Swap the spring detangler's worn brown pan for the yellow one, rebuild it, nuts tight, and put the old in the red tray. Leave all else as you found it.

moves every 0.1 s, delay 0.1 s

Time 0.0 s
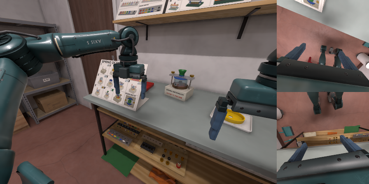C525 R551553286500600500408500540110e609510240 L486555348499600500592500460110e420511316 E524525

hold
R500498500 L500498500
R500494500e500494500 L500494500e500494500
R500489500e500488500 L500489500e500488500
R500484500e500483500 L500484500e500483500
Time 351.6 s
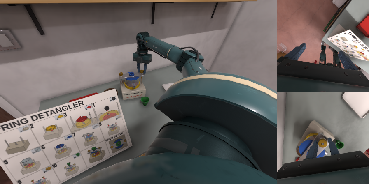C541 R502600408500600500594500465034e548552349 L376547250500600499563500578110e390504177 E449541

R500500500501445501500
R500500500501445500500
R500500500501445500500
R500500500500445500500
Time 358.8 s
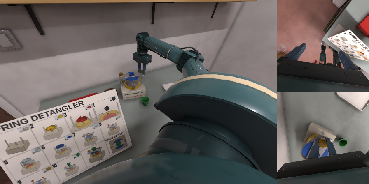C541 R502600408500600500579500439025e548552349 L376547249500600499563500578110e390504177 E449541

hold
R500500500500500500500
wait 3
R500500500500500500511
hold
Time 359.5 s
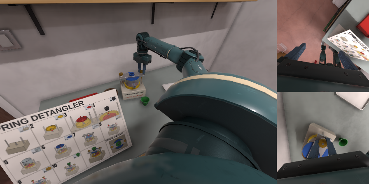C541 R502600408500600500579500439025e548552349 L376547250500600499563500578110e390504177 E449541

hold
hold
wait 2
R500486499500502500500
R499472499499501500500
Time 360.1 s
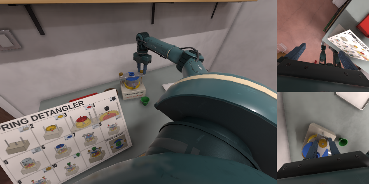C541 R502600408500600500579500439036e548552349 L376547250500600499563500578110e390504177 E449541

R494463498500497501500
R485463496500491500500
R471475493500477500500
R459492490500463500500
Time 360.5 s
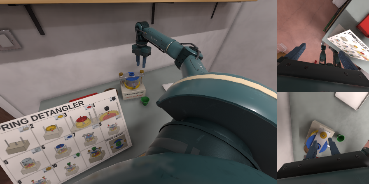C541 R499586407500600500582500443036e545549350 L376547250500600499563500578110e389504177 E449541

R452501488500457500500
R450503488500456500500
R454505489501458500500
R462508491501463501500
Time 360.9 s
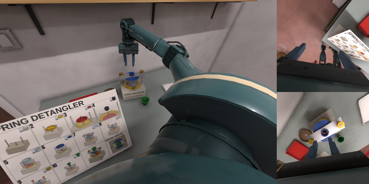C541 R479584402500600499600500500036e531548352 L376547250500600499563501578110e390504177 E449541

R475516494500477501500
R487521497
R495515499
R499505500
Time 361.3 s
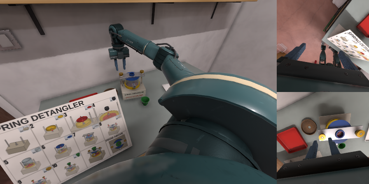C541 R467591399500600500594500535036e523550352 L376547250500600499563500578110e390504177 E449541

hold
hold
hold
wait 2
R500507501
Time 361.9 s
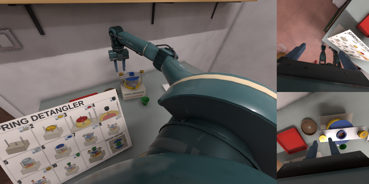C541 R467592399500600500594500535036e523551352 L376547250500600499563500578110e390504177 E449541

R500514502
R500516501
R500513500
R500510500
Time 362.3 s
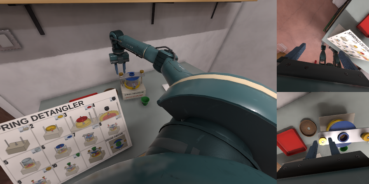C541 R467597399500600500594500535036e523553352 L376547250500600499563500578110e390504177 E449541

R500507500
R500504500
hold
hold
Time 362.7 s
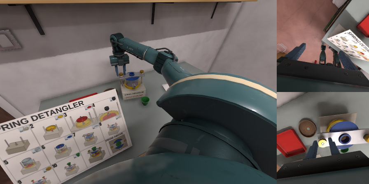C541 R467600399500600500594500535036e524554352 L376547250500600499563500578110e390504177 E449541

R500500500500500499480
hold
hold
hold
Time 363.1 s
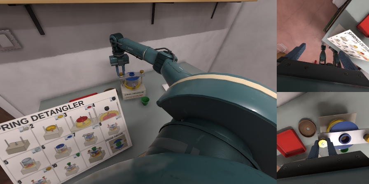C541 R467600399501600500594500535026e523554352 L376547250500600499563500578110e390504177 E449541

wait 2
R500500500500503500500
R500500500500508500500
R500500500500517500500
R500500500500524500500
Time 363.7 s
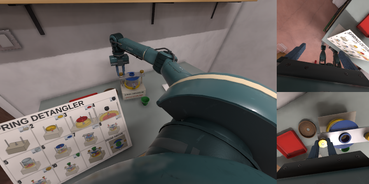C541 R467600399500600500596500528025e523554352 L376547250500600499563500578110e390504177 E449541

R500500500500518500500
hold
hold
R500500500500503500511
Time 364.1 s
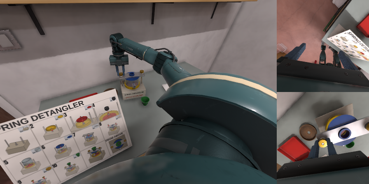C541 R467600399500600500599500510025e523554352 L376547250500600499563500578110e390504177 E449541

hold
hold
hold
hold
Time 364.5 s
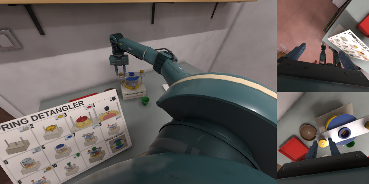C541 R467600399500600500600500508036e523554352 L376547250500600499563500578110e390504177 E449541

hold
R500487500
R501474499500498500500
R507467495500493500500
R514468491500486500532
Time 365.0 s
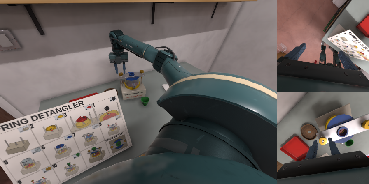C541 R467595399500600500600500509036e523552352 L376547250500600499563500578110e390504177 E449541

R523479485500474501500
R530494479500463500500
R533506476500459500500
R533514476500459500500
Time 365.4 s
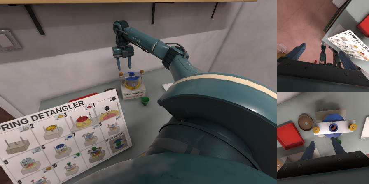C541 R476586393500600501590499545060e536550352 L376547250500600499563500578110e390504177 E449541

R533523477500459500500
R532530477499459500500
R532533477499460500500
R532533477500460500500
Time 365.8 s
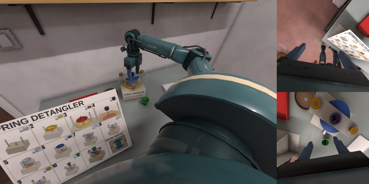C541 R490595382500600501546499589068e556550347 L376547250500600499563500578110e389504177 E449541

R529531479500460500500
R524530482500462500500
R519532487500474500500
R514534491499487500500
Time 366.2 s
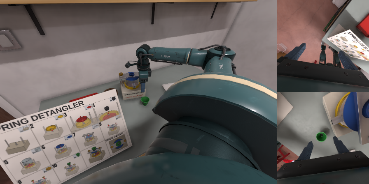C541 R503608373500600501488499599068e570546340 L376547250500600499563500578110e389504177 E449541

R508531495
R504526498
R501515499
hold
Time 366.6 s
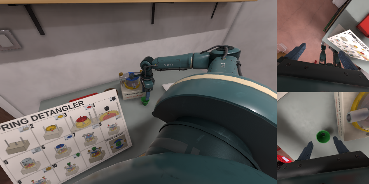C541 R507622370500600500477500597068e572545339 L376547250500600499563500578110e390504177 E449541

R500500500
hold
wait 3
R500509501
R500518502
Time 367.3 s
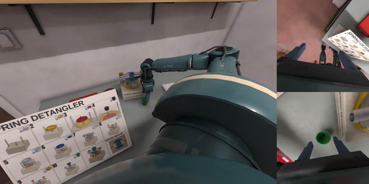C541 R507623370500600500477500597068e572546339 L376547250500600499563500578110e390504177 E449541

R500521502
R500518501501500500500
R500514500
R501509500
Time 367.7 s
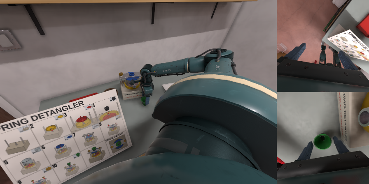C541 R508632371500600500477500597068e570548340 L376547250500600499563500578110e390504177 E449541

R500504500
hold
hold
R500500500500500500482
hold
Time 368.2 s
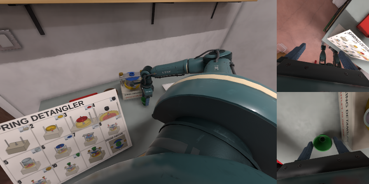C541 R508633371500600500477500597068e569549340 L376547250500600499563500578110e390504177 E449541

hold
hold
hold
hold
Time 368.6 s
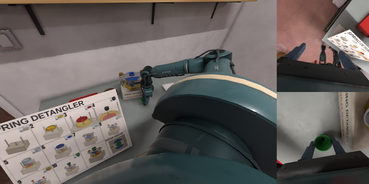C541 R508633371500600500477500597055e569549340 L376547250500600499563500578110e390504177 E449541

R500488500
R500473500500500500495
R500460499
R500453500
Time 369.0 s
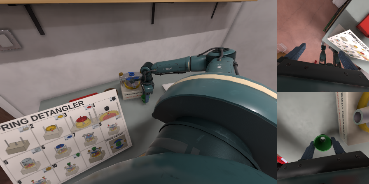C541 R508626371500600501477499597054e571547339 L376547250500600499563500578110e390504177 E449541

R497450504
R494451509
R488456517
R483461524499500500500
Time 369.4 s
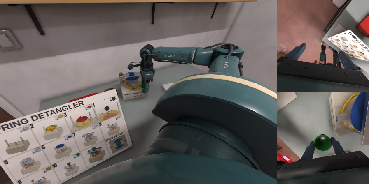C541 R506604374500600501477499597054e572544338 L376547250500600499563500578110e389504177 E449541

R480464528e471510518
R478466531500499500500e465507518
R476469533
R475475534
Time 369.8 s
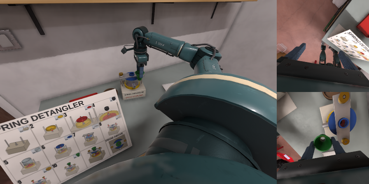C541 R496589387500600500476500597054e560548345 L376547250500600499563500578110e390504177 E449541

R474487537
R475501536
R482514525
R491520513
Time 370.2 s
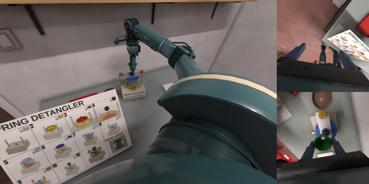C541 R486585401500600499476501597054e539549351 L376547250500600499563500578110e390504177 E449541

R498515505
hold
hold
hold
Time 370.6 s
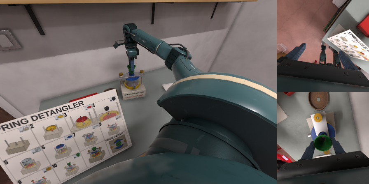C541 R484589404500600500476500597054e536550352 L376547250500600499563500578110e390504177 E449541

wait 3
R500501501
R499503501
R499505501
R500506501
R500506500
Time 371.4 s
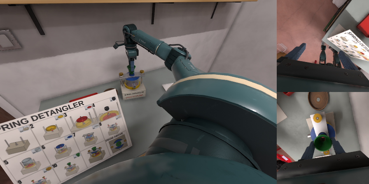C541 R484591404500600500476500597054e536551352 L376547250500600499563500578110e390504177 E449541

R500505500
R500505500
R500506500
R500506500
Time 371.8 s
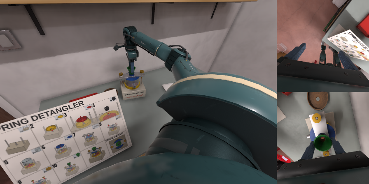C541 R484593404500600500476500597054e536552352 L376547250500600499563500578110e390504177 E449541

R500505500
R500504500
hold
hold
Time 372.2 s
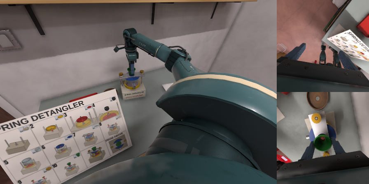C541 R484595404500600501476499597054e536552352 L376547250500600499563500578110e389504177 E449541

hold
R500502500499500500514
hold
R500501500
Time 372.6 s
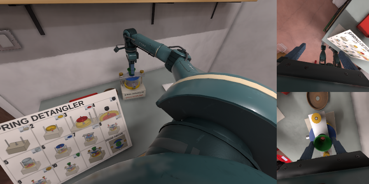C541 R484595404500600500476500597063e536552351 L376547250500600499563500578110e389504177 E449541

hold
hold
hold
R500493500
R500485500
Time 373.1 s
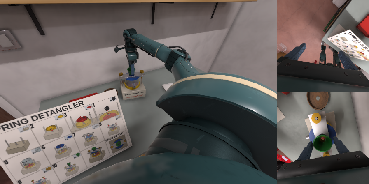C541 R484595404500600500476500597068e536552351 L376547250500600499563500578110e390504177 E449541

R500483500
R498485499500500500460
R490491495500500500460
R479498489500500500460
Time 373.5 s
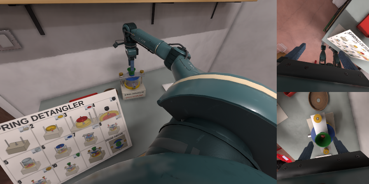C541 R483588404500600500476500597061e535550352 L376547250500600499563500578110e389504177 E449541

R468501483500500500462
R460503479
R458508477
R459515478
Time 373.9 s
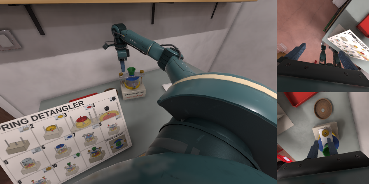C541 R469589396500600500476500597025e528551352 L376547250500600499563500578110e390504177 E449541

R462522480500500499500
R465528482
R469533484
R475537487
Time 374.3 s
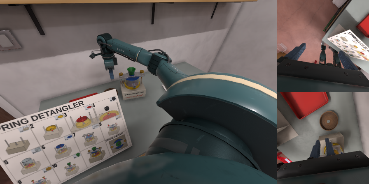C541 R452600387501600500476500597019e518555351 L376547250500600499563500578110e390504177 E449541

R483539491
R489539494
R495539497
R498539499
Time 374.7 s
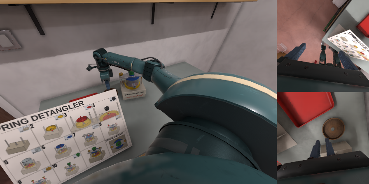C541 R446617383501600500476500597019e512562349 L376547250500600499563500578110e390504177 E449541

R500533501
R500525500
R500514500
hold
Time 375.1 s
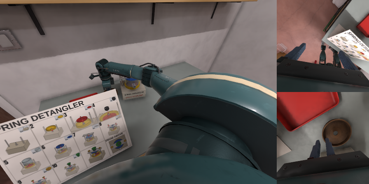C541 R446630383501600500476500597019e510567347 L376547250500600499563500578110e390504177 E449541

R500500500500501500500
hold
hold
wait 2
R500508501
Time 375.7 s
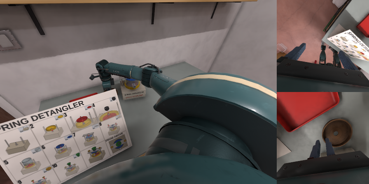C541 R446630383501600500477500597019e510568346 L376547250500600499563500578110e390504177 E449541

R500517501
R500520500
R500518500
R500514500
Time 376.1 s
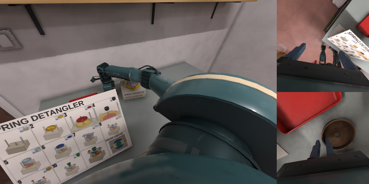C541 R446636383501600500477501597019e509570345 L376547250500600499563500578110e390504177 E449541

R500509500
R500505500
hold
hold
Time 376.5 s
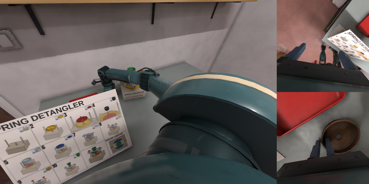C541 R446641383501600500477500597019e508571344 L376547250500600499563500578110e390504177 E449541

R500499500500500501481
hold
R500500500
hold
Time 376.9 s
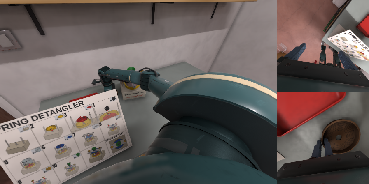C541 R446641383500600500477500597007e508572345 L376547250500600499563500578110e390504177 E449541

hold
hold
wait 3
Re499490504
R500500500e499483506
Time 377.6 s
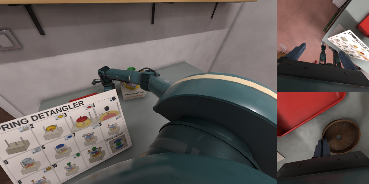C541 R446641383500600500477500597004e508572345 L376547250500600499563500578110e390504177 E449541

Re498483506
R499500500e498485504
Re497486503
Re497485502
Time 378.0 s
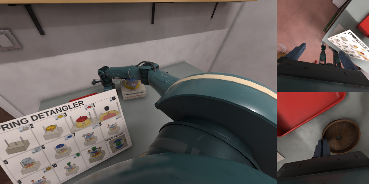C541 R445640383500600500477500597004e508564347 L376547249500600499563500578110e389504177 E449541

R500499501e495484502
R500499501501500500500e496484502
Re495486502
Re493485501
